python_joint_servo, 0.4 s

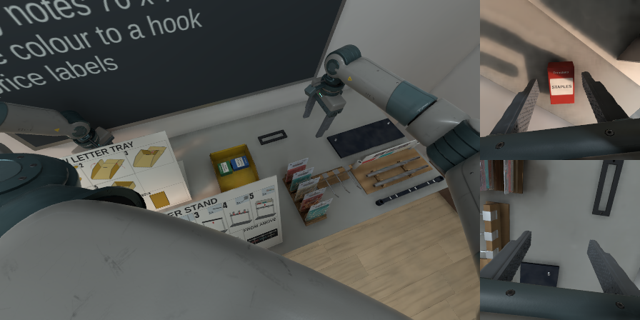R joints 71 13 -80 71 -110 90 -74, 686 -37 180, 0 -1 -100, 75 66 -1, 90. L joints 58 91 -111 97 -107 38 -77, 293 686 34, 1 9 -100, -100 8 0, 69. Torso joints 892. Base. Head 23 60. Camera 117 29 780, 46 19 -87, 38 -92 0
right.servo_j([1.239, 0.223, -1.393, 1.247, -1.915, 1.565, -1.293])
right.gripper.move(0.090)
left.servo_j([1.006, 1.584, -1.933, 1.701, -1.876, 0.668, -1.338])
left.gripper.move(0.069)
torso.move(0.892)
base.move(0.000, 0.000, 0.000)
head.move(0.394, 1.047)

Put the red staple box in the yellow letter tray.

left.servo_j([0.978, 1.552, -1.948, 1.665, -1.878, 0.617, -1.418])
left.gripper.move(0.054)
head.move(0.392, 1.047)
